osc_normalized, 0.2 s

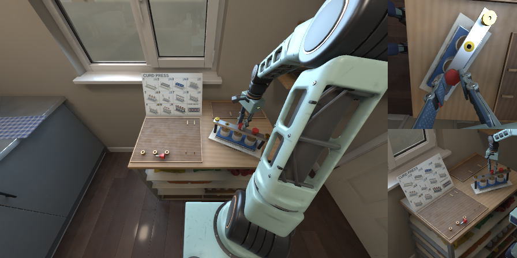R 482 -125 1047, 1 0 -100, 94 33 0, 30. Base. Camera -2 135 1562, 65 0 -76, 1 -100 0

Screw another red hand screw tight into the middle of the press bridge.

[0.000, 0.000, 0.000, 0.008, -0.001, -0.627, 0.71, 0.000, 0.000, 0.000]
